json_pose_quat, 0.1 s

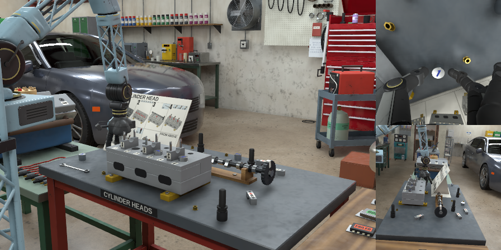R 574 -94 31, 0 0 -100, 69 73 0, 46, tips 0 -35 176, 30 124 157, 0 34 178, -30 124 157. Camera -809 -1011 524, 89 39 -21, 40 -92 0
{"arm": {"position": [0.574, -0.094, 0.031], "rotation": [0.001, -0.370, -0.929, -0.001], "gripper": 0.046, "thumb": [0.000, -0.035, 0.176], "index": [0.030, 0.124, 0.157], "middle": [0.000, 0.034, 0.178], "ring": [-0.030, 0.124, 0.157]}}

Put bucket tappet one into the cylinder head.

{"arm": {"gripper": 0.035, "thumb": [0.000, -0.030, 0.176], "index": [0.030, 0.125, 0.157], "middle": [0.000, 0.028, 0.178], "ring": [-0.030, 0.125, 0.157]}}
